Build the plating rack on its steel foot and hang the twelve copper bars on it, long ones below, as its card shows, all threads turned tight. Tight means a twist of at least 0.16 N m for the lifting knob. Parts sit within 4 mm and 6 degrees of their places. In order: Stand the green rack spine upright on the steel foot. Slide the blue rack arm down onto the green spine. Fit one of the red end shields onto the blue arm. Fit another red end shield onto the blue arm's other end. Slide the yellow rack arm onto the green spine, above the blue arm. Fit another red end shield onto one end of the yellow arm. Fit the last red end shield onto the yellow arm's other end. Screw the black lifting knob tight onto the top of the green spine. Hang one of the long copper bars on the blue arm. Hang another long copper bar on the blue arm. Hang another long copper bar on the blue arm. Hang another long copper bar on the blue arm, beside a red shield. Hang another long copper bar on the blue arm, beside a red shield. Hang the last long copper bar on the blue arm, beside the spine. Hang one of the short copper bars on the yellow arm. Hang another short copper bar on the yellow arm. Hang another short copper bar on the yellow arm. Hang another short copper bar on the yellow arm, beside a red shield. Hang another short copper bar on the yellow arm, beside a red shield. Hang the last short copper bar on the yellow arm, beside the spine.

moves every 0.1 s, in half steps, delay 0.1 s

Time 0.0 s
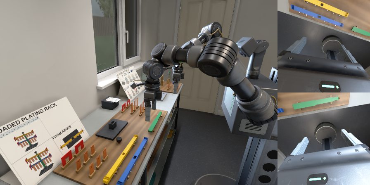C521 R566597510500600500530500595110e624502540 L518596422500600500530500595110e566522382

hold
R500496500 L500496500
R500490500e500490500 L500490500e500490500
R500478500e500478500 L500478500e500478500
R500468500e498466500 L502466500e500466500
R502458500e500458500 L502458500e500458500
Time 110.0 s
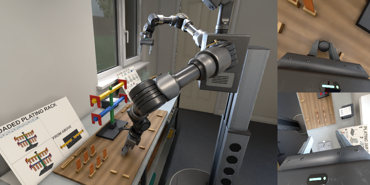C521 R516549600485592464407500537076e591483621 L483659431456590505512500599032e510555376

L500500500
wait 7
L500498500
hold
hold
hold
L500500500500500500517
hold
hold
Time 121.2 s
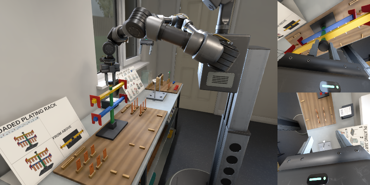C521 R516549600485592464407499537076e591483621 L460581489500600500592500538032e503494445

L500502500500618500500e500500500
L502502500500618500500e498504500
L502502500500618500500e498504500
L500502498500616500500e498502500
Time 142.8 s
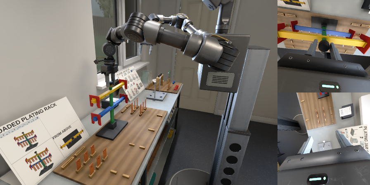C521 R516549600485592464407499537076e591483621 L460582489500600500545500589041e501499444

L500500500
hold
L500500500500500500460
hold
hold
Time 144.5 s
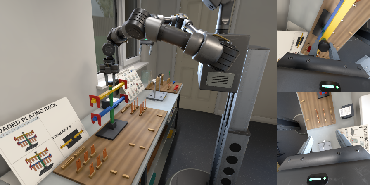C521 R516549600485592464407500537076e591483621 L459582489500600500599500484032e502495445

L500500500500620500500e498504500
L500500500500620500500e498504500
L500500498500618500500e500500500
L502500498500620500500e500500500
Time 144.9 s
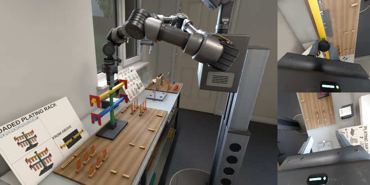C521 R516549600485592464407500537076e591483621 L459582489500600500556500417032e502496445

L502500500500620500500e500500500
L500500500500620500500e500502500
L500500500500620500500e500502502
L500500498500618500500
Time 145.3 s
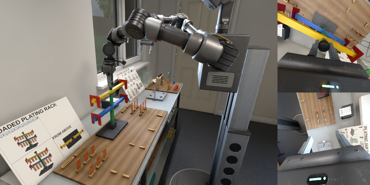C521 R516549600485592464407499537076e591483621 L460582489500600500479500402032e502496445

L500500500500620500500e502498500
L502500500500620500500e500500498
L502500500500620500500e500500498
L500500498500620500500e500500498
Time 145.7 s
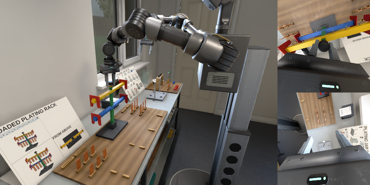C521 R516549600485592464407500537076e591483621 L460582489500600500415500448032e502495445

L500500498500620500500e498504498
L500500498500618500500e496508498
L500500500500620500500
L500500500500616500500
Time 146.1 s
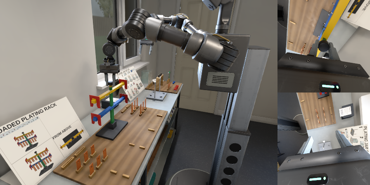C521 R516549600485592464407499537076e591483621 L460582489500600500403500525032e502496445

L500500500500598500500
L502500500500574500500
L500500498500540500500
L500500498500516500500
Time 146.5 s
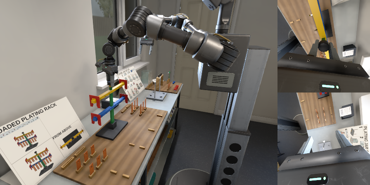C521 R516549600485592464407499537076e591483621 L460582489500600500440500580032e504493446

hold
hold
L500500500500500500510
L500500500500500500509
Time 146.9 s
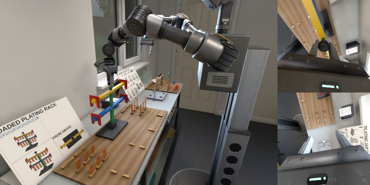C521 R516549600485592464407500537076e591483621 L460582489500600500446500584032e504492446

hold
hold
L500500500500496500500
L500500500500476500500
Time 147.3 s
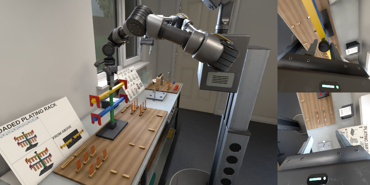C521 R516549600485592464407500537076e591483621 L460582489500600500446500584041e504492446

L500500500500452500500
L500500498500420500500
L500500500500396500500
L500500500500382500500
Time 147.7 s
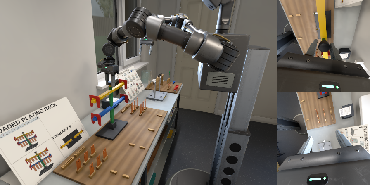C521 R516549600485592464407499537076e591483621 L460582489500600500418500557041e503494445

L502500500500380500500
L500500500500378500500
L502500498500378500500e494514498
L500500498500378500500e498504500
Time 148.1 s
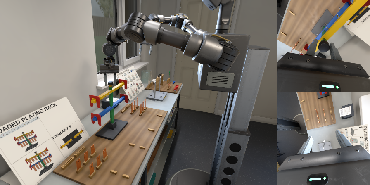C521 R516549600485592464407499537076e591483621 L460582489500600500402500480041e501499444

L500500500500378500500e502496500
L500500500500378500500e500502500
L502498500500380500500e500500500
L500498500500378500500e500500500
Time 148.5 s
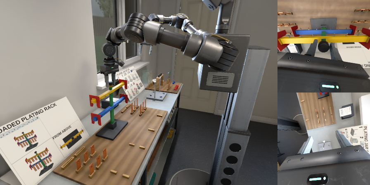C521 R516549600485592464407500537076e591483621 L460582489500600500449500414041e501500444

L500500500500378500500e502496500
L500500500500380500500e502496500
L502500500500378500500e500500500
L500500500500378500500e500500500
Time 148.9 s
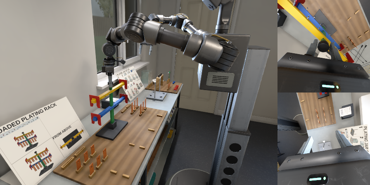C521 R516549600485592464407500537076e591483621 L460582489500600500528500404041e501499444

L500500498500378500500
L500500498500378500500e500500500
L500500500500380500500e502498500
L500498500500378500500e502496502
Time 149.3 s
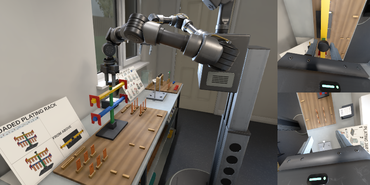C521 R516549600485592464407500537076e591483621 L459583489500600500590500455041e501500444

L502498500500378500500e500502500
L502500500500378500500e500500498
L500502500500378500500e502496500
L500500498500378500500e500498500
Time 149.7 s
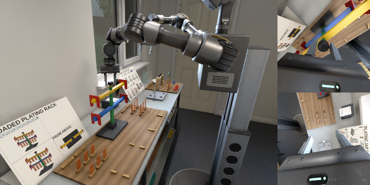C521 R516549600485592464407499537076e591483621 L460582489500600500594500535041e501500444

L500500498500378500500e500502498
L500500500502378500500e498502498
L500500500502382500500
L500498500500402500500
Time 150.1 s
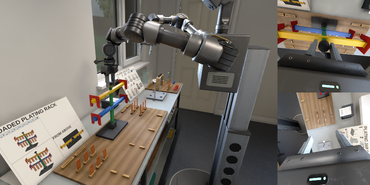C521 R516549600485592464407500537076e591483621 L460582489500600500538500593041e501500444

L500500498500428498500
L500500500500458500500
hold
hold
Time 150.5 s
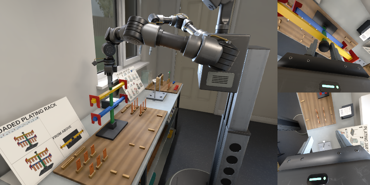C521 R516549600485592464407500537076e591483621 L459582489500600500495500600041e500502444

hold
L500500500500502500460
L500500500
hold
hold
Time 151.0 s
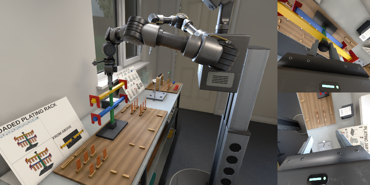C521 R516549600485592464407500537076e591483621 L460582489500600500495500600033e500503444

hold
hold
L500500500500512500500
L500500500500534500500
L500500500500566500500e506482502
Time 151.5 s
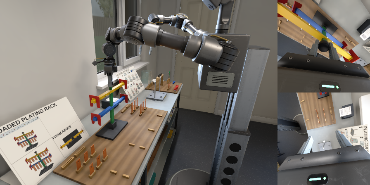C521 R516549600485592464407500537076e591483621 L460582489500600500500500600032e500502444

L502500500500596500500
L502500498500614500500
L500500498500622500500
L500500498500624500500
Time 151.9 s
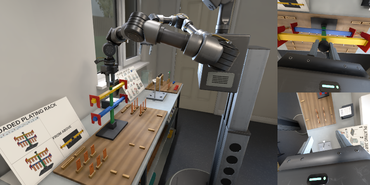C521 R516549600485592464407500537076e591483621 L460582489500600500561500580032e501499444

L500500500500624500500
L500500500500624500500e502496504
L500500500500624500500
L500500500500624500500e498504500
